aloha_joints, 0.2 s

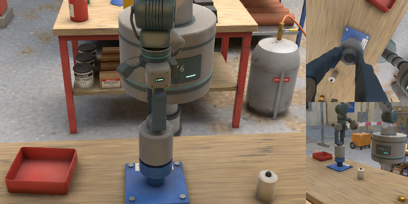R joints 21 37 100 0 43 -103, 556 -206 197, 0 0 -100, -99 15 0, 39. Torso joints 267. Camera 1311 -430 721, -82 24 -53, 28 96 0
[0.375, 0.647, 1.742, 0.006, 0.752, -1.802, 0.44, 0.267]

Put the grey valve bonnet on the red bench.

[0.385, 0.652, 1.732, 0.006, 0.759, -2.106, 0.33, 0.267]
